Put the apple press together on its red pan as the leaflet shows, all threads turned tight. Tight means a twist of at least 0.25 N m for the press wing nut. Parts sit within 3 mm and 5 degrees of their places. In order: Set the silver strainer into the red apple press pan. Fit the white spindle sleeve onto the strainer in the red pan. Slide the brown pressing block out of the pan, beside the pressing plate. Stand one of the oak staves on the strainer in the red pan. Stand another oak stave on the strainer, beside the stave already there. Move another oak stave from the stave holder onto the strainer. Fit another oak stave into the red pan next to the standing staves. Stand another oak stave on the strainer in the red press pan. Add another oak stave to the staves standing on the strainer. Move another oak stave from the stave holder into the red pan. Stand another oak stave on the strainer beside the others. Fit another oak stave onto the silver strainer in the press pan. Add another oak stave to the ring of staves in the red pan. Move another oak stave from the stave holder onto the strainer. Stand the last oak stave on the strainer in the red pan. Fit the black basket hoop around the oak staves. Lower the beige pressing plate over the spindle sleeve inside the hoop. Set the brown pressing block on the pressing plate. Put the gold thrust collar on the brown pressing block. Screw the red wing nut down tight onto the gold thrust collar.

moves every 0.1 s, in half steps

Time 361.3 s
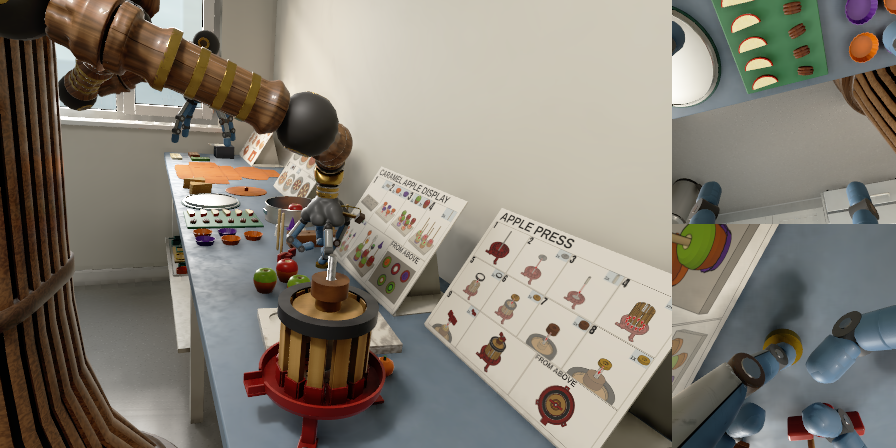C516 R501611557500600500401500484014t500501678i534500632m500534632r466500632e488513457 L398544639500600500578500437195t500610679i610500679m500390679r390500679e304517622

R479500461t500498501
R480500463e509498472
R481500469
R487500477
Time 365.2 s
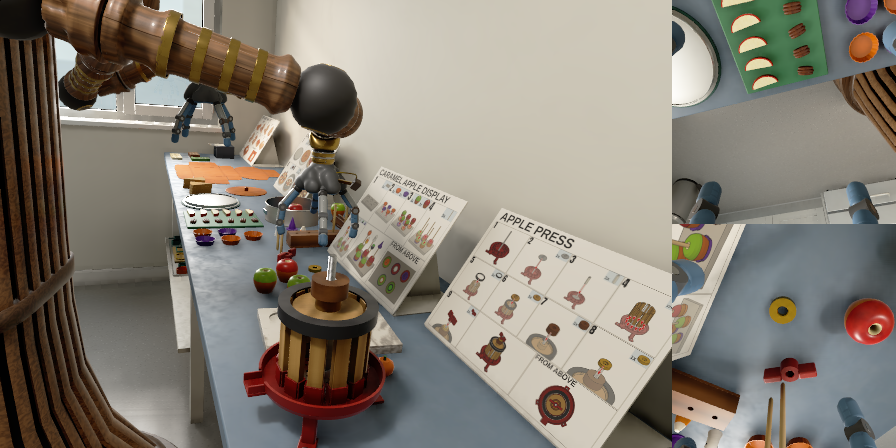C516 R496588549500600500401500488165t500407679i646500657m500591679r355500658e494502445 L398544639500600500578500437195t500610679i610500679m500390679r390500679e304517622

R498510496t500506500m500488500
R498510496t500507500m500488500
R499510498t500508500m500488500
R499510498t500508500m500488500
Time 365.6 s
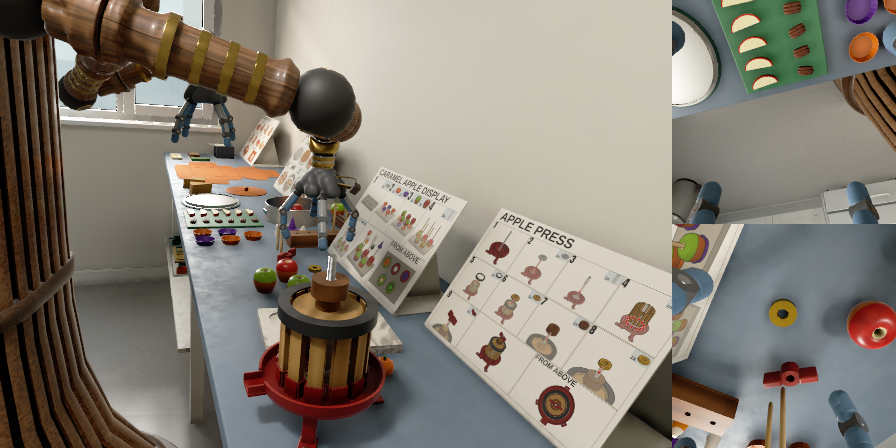C516 R496591549500600500401500488143t500415679i646500657m500577679r355500658e494503446 L398544639500600500578500437195t500610679i610500679m500390679r390500679e304517622

R498510496t500508500m500488500
R498510496500502500500t500508500m500488500
R499510498t500508500m500488500
R499510498t500508500m500488500
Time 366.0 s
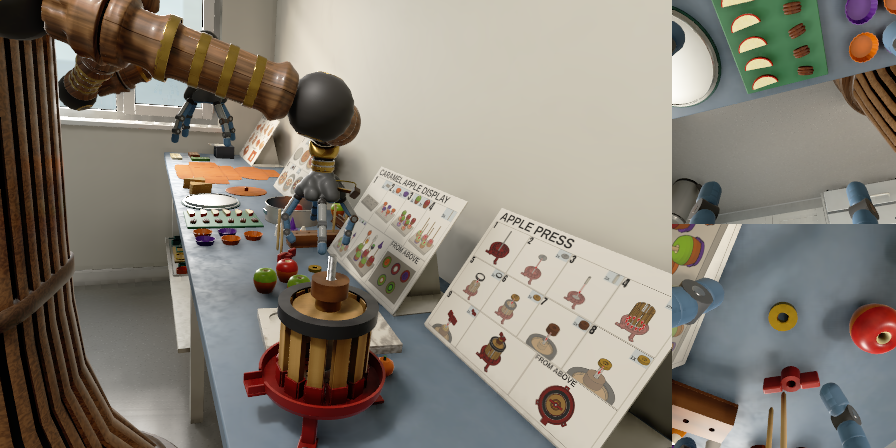C516 R496593549500600500401500489119t500425679i646500657m500563679r355500658e494505446 L398544639500600500578500437195t500610679i610500679m500390679r390500679e304517622

R498512496t500509500m500488500
R498510496t500511500m500488500
R499510498t500512500m500488497
R499510498t500512500m500488492
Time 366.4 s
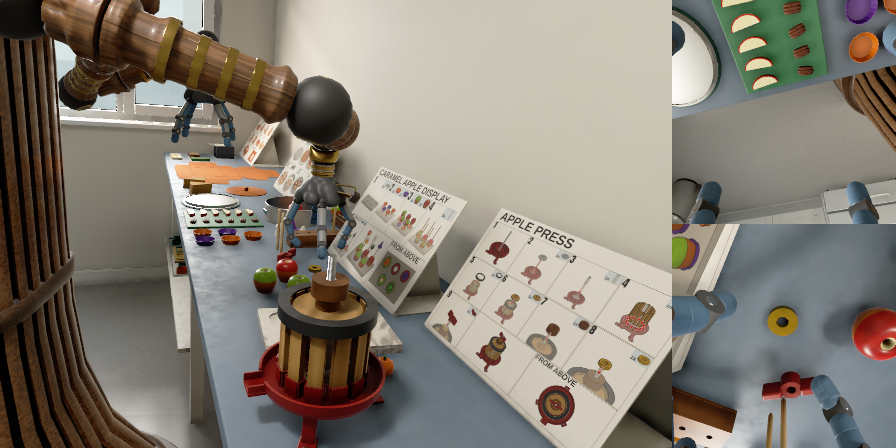C516 R496596549500600500401500489092t500437679i646500657m500549679r355500658e493506446 L398544639500600500578500437195t500610679i610500679m500390679r390500679e304517622

R497510499t500513499m500489489e499500507
R499510498t500513500m500494493
R499510498500502500500t500513495m500495493
R499510498t500512491m500495494
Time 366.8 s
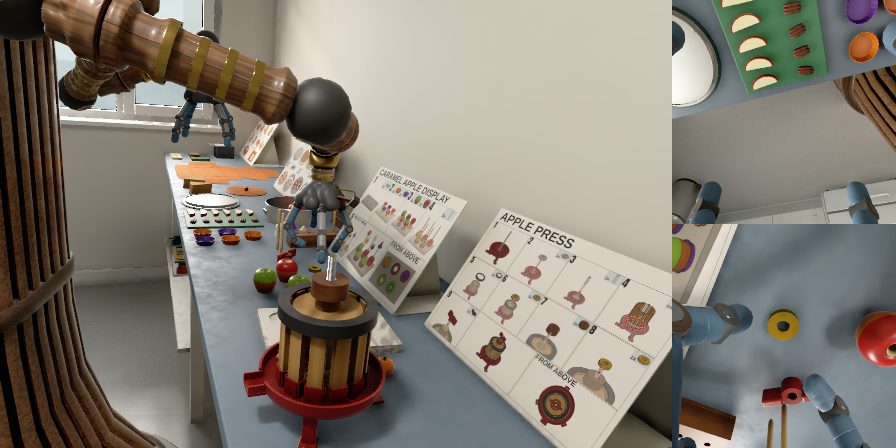C516 R496599549500600500401500489065t500453678i646500657m500538668r355500658e493507446 L398544639500600500578500437195t500610679i610500679m500390679r390500679e304518622

R499510498t500511487m500496495
R498510496t500509491m500499499
R496510497t500504499i498500501m500495496r501500501
R497510499t500499501i500499500m500500499r499500499
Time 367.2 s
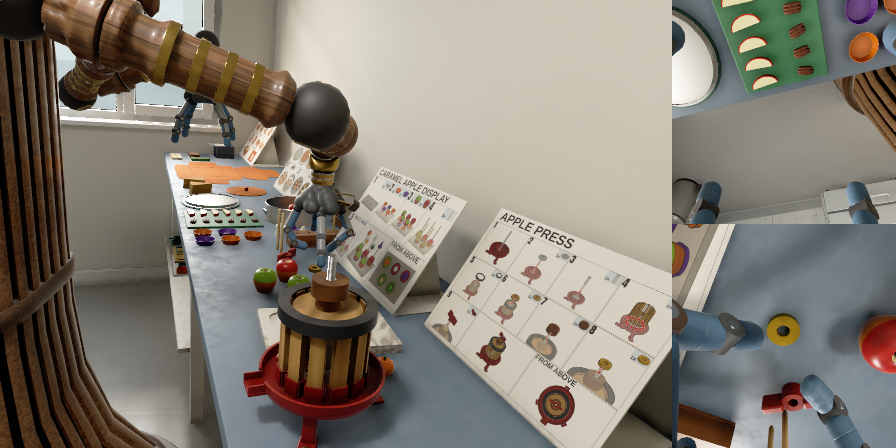C516 R496601549500600500401500489049t500465667i646500658m500533664r355500658e492509447 L398544639500600500578500437195t500610679i610500679m500390679r390500679e304518622

R497512499t500501496i500500499
R499510498502502499500t500502498i500499500m500498499r500501500
R499510498t500498501i500500499m500501501r499500499
R498510496t500500499i501500499
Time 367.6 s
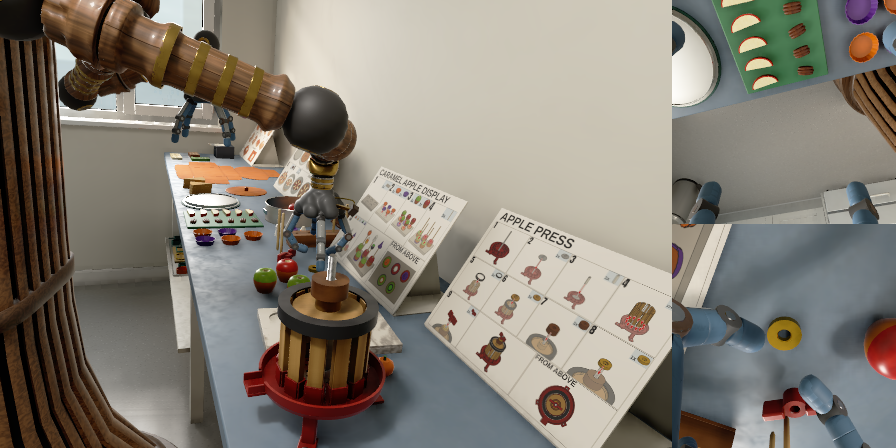C516 R496604549500600500400500490047t500466666i645500658m500532662r355500659e492510447 L398544639500600500578500437195t500610679i610500679m500390679r390500679e304518622

R498510496t500500498
R499510498r498500498
R499510498t500501498
R499510498
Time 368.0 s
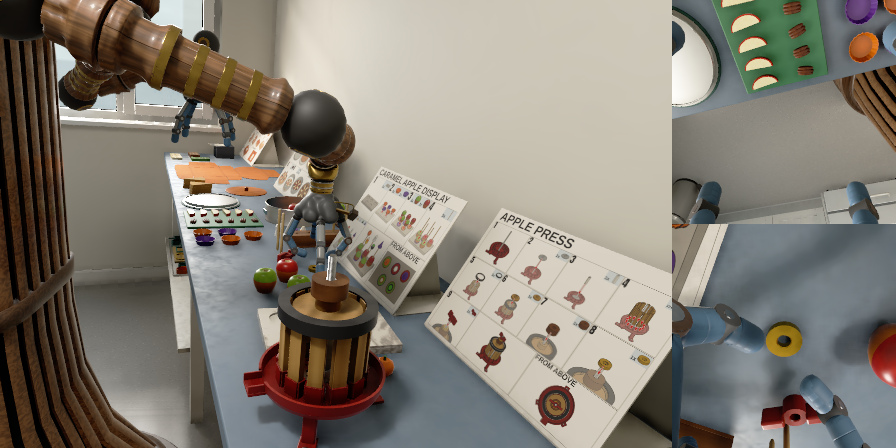C516 R497607549500600500400500490048t500466664i646500657m500533663r356500659e491512447 L398544639500600500578500437195t500610679i610500679m500390679r390500679e304518622

R499510498
R497510499
R496510497
R498510496
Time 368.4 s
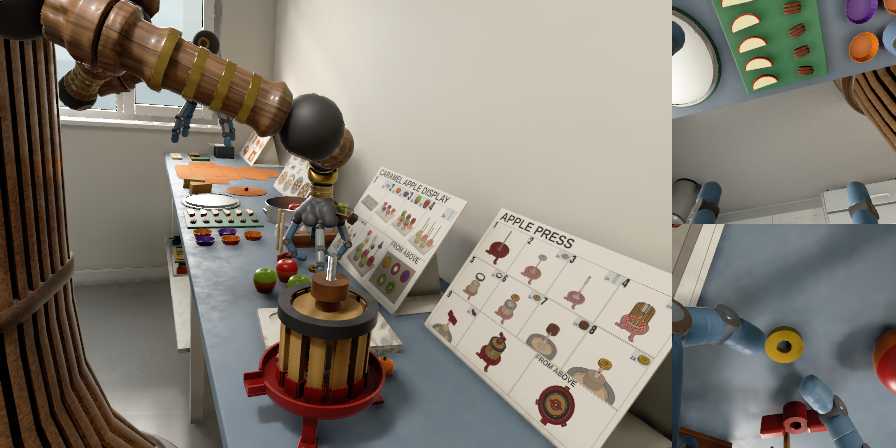C516 R496609549500600500400500490047t500466663i646500657m500533663r356500659e491513447 L398544639500600500578500437195t500610679i610500679m500390679r390500679e304518622

R499510498
R499510498e498500510
R499510498
R498510496
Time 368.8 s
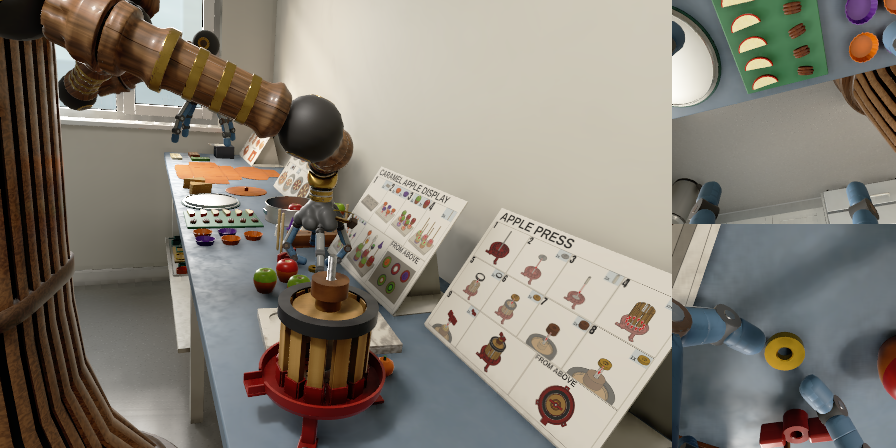C516 R497612549500600500400500490047t500466663i646500657m500533663r356500659e490514448 L398544639500600500578500437195t500610679i610500679m500390679r390500679e304517622

R496510497
R499510498
R499510498
R499510498
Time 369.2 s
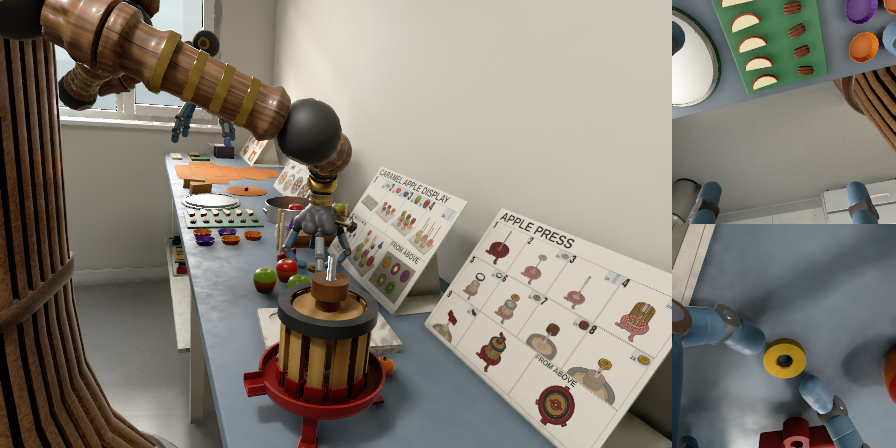C516 R497615549500600500400500490047t500466663i646500657m500533663r356500659e490515448 L398544639500600500578500437195t500610679i610500679m500390679r390500679e304518622

R499508498
R498506496
hold
hold
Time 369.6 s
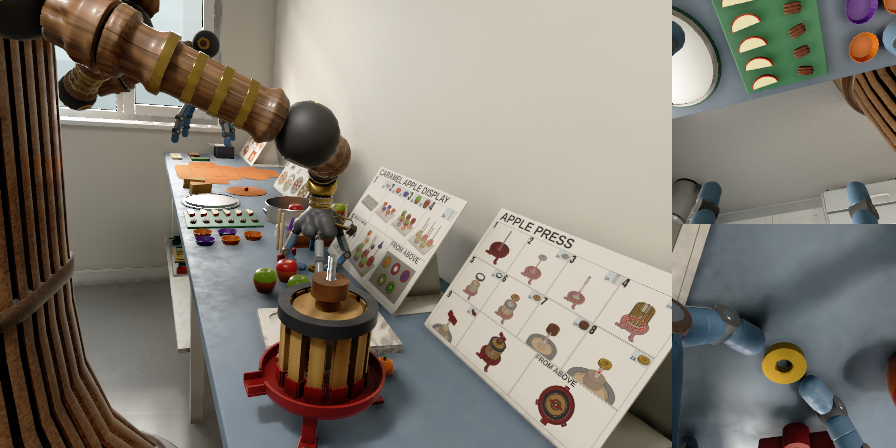C516 R497616549500600500400500490047t500467662i646500657m500533662r356500659e489516448 L398544639500600500578500437195t500610679i610500679m500390679r390500679e304517622

R499500498t500501500m500499500r498500498
Rt500504500m500496500
hold
Rm500496501
Rt500502501m500496501
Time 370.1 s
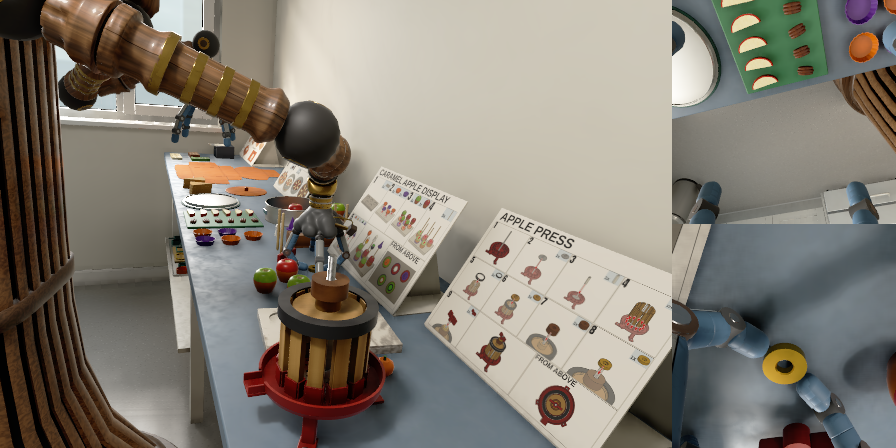C516 R497616549500600500400500490039t500470662i646500657m500529662r357500660e489516448 L398544639500600500578500437195t500610679i610500679m500390679r390500679e304518622

Rt500505501m500496501
Rm500495500
Rt500505500m500495500
Rt500500499m500499499
Rt500502498i497500503m500496497r499500499
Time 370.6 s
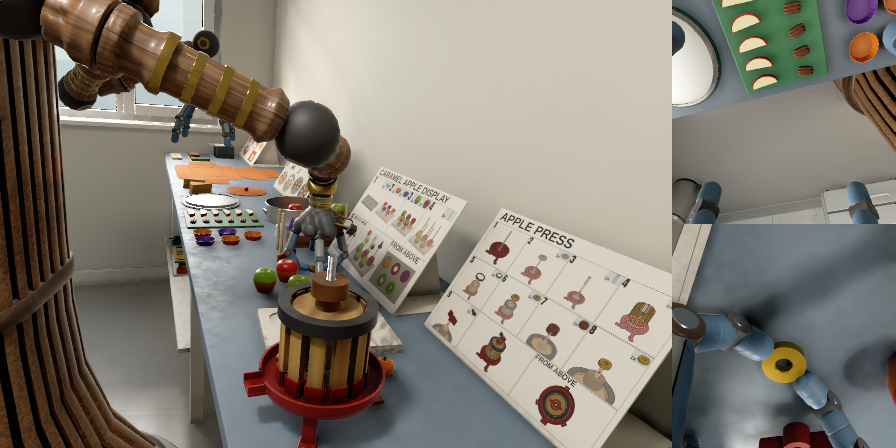C516 R497616549500600500400500490032t500474663i646500657m500526663r357500660e489516448 L398544639500600500578500437195t500610679i610500679m500390679r390500679e304518622

Rt500504497i495500505m500493496r503500502
Rt500505497i492500506m500493496r507500506
Ri492500506m500493496r508500506
R496496497i492500506r507500505
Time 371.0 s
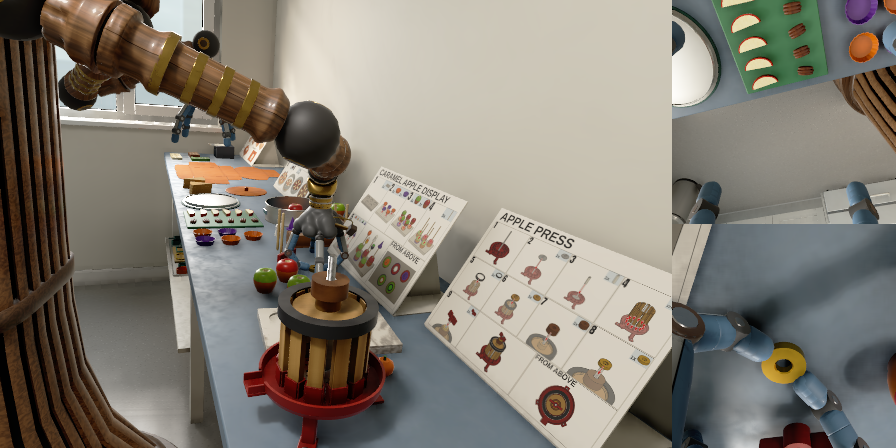C516 R497616549500600501400500490030t500475662i639500663m500525662r362500664e489516448 L398544639500600500578500437195t500610679i610500679m500390679r390500679e304518622

R498492496i492500506r508500506
R499478498i492500506r508500506
R499460498i492500505r508500505
R497432499i492500505r503500502e513464500
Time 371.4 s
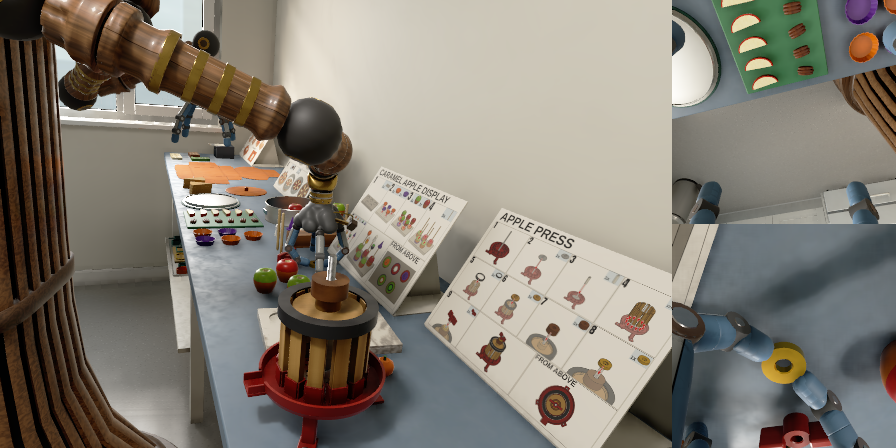C516 R497612549501600500400501490030t500475662i631500669m500525662r370500671e490514447 L398544639500600500578500437195t500610679i610500679m500390679r390500679e304518622

R496406497i492500505e518450496
R498392496i492500505r503500501e519444498
R497390495i491500505r503500501e516446497
R494396478498502501500e516450482
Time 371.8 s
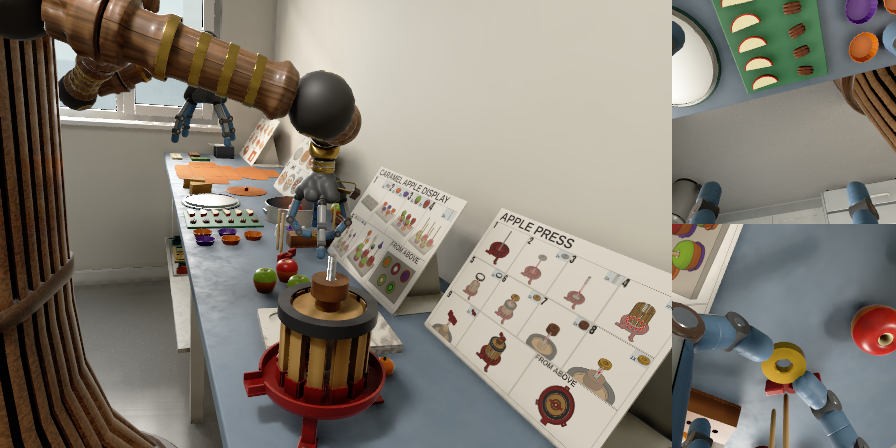C516 R497590548501600501400501490030t500475662i622500674m500525662r375500673e494503445 L398544639500600500578500437195t500610679i610500679m500390679r390500679e304517622

R490406456r505500503e516456459
R485426432499502503500i497500501r507500504e515466438
R482448411499502503500e512476422
R479466399499504503500e507484411
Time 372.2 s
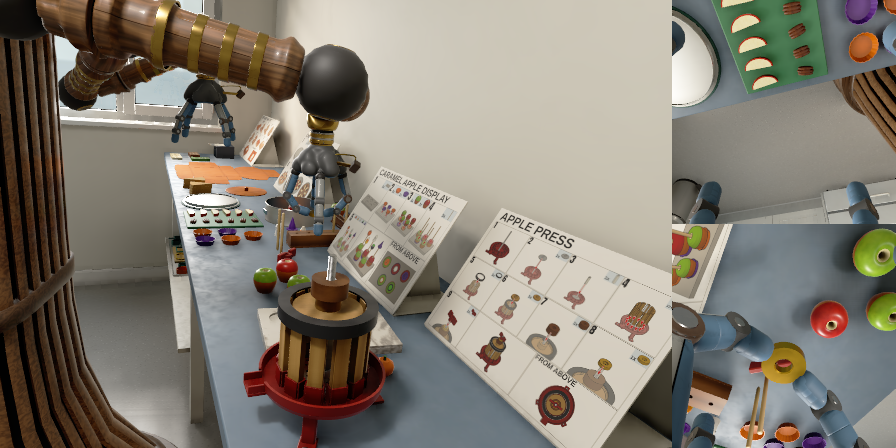C516 R494574535501600501400501492030t500475662i616500677m500525662r380500676e498495430 L398544639500600500578500437195t500610679i610500679m500390679r390500679e304518622

R477474396
R477478396498504501500
R477478396498504501500
R481478394e486488405
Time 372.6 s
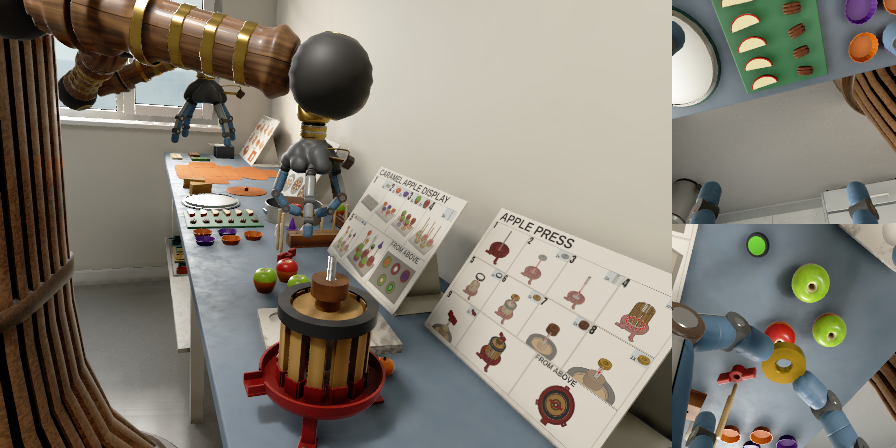C516 R490569515501600501400501495030t500475662i616500677m500525662r381500676e497493408 L398544639500600500578500437195t500610679i610500679m500390679r390500679e304518622

R483478393499504503500e481484403
R486478391e475482399
R491478392497504504500
R494478394496504502500
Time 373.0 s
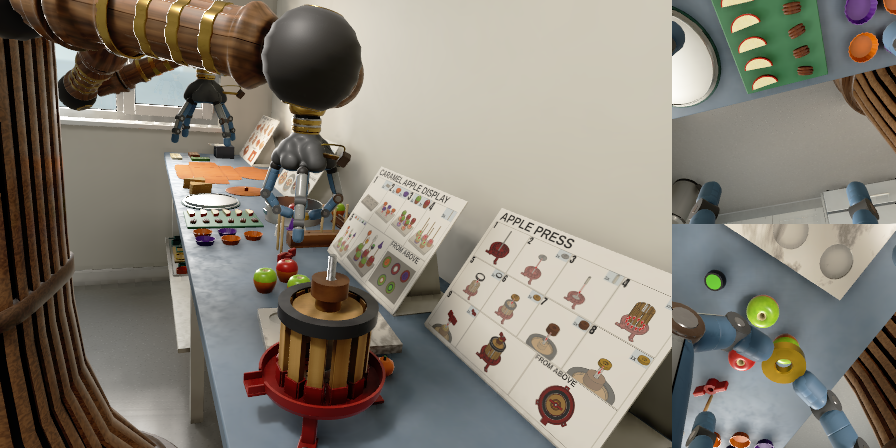C516 R487564492501600501400501497030t500475662i616500677m500525662r381500676e491490385 L398544639501600500578500437195t500610679i610500679m500390679r390500679e304518622

R499478394498504501500
R503478393
R507476393498504501500e444476400
R511476393498504501500e440474411
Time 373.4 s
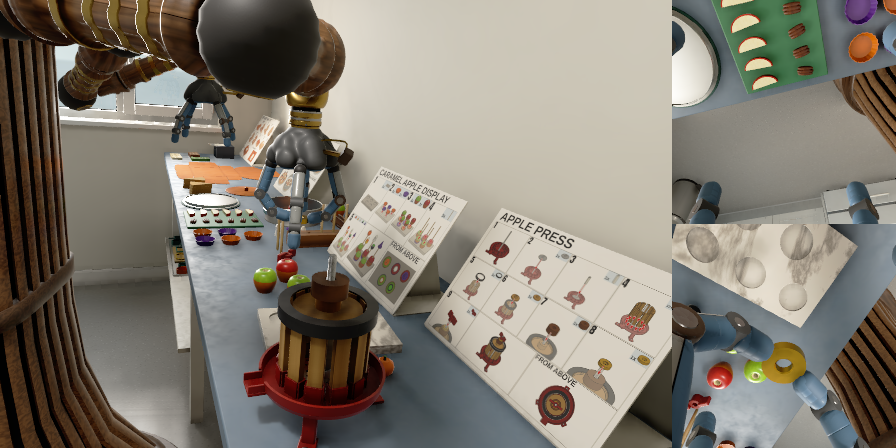C516 R488559467501600501400501501030t500475662i616500677m500525662r381500676e479486362 L398544639501600500578500437195t500610679i610500679m500390679r390500679e304518622

R517478395498504501500e436478415
R520478398499504503500e432476417
R523478399498504501500
R525478398498504501500
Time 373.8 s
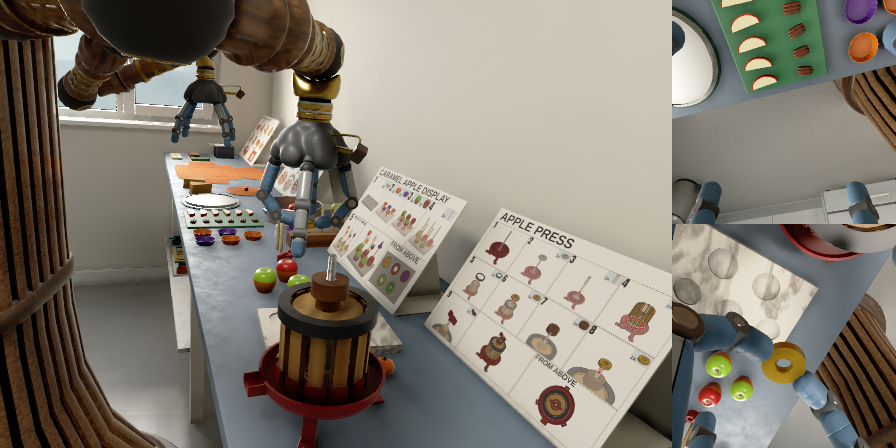C516 R493554444500600500400500503030t500475662i616500677m500525662r381500676e464481344 L398544639501600500578500437195t500610679i610500679m500390679r390500679e304518622

R527478399
R529478398500504500500e431482448
R527478399e430478451
R528480400497504499500
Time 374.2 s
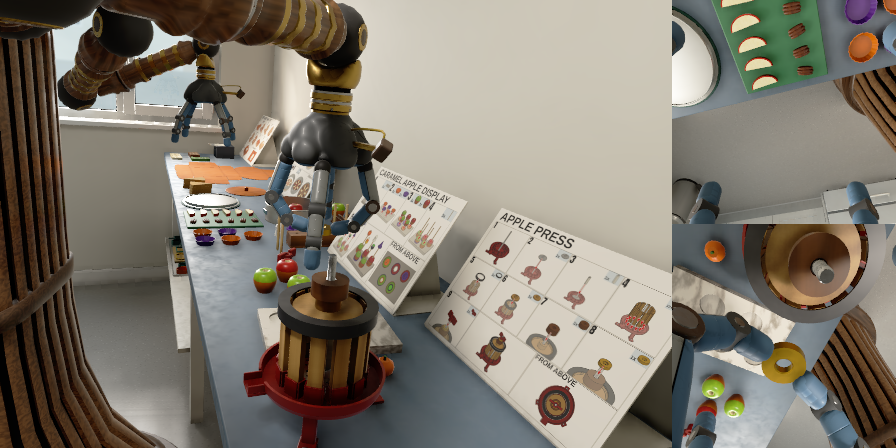C516 R499549422500600501400500506030t500475662i616500677m500525662r381500676e448478331 L398544639500600500578500437195t500610679i610500679m500390679r390500679e304517622

R526484406497504499500
R517500432
R508516465500502500500
R502516490
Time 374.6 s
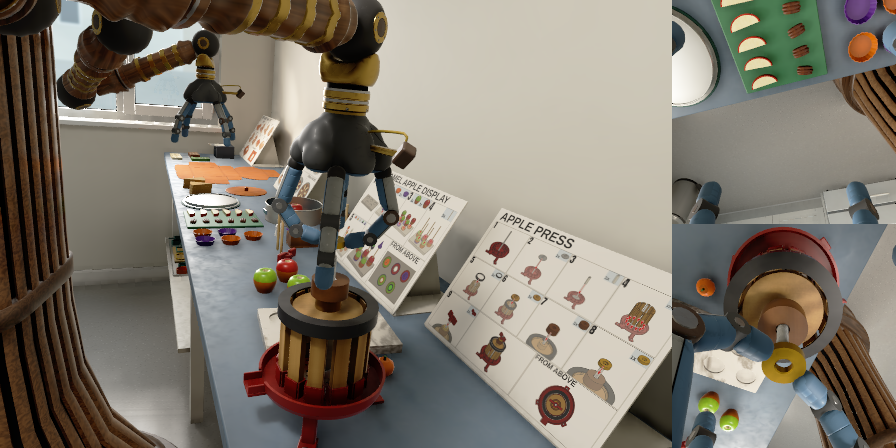C516 R503550407500600501400500508030t500475662i616500677m500525662r381500676e438478326 L398544638500600500578500437195t500610679i610500679m500390679r390500679e304517622

hold
R498500501
hold
hold
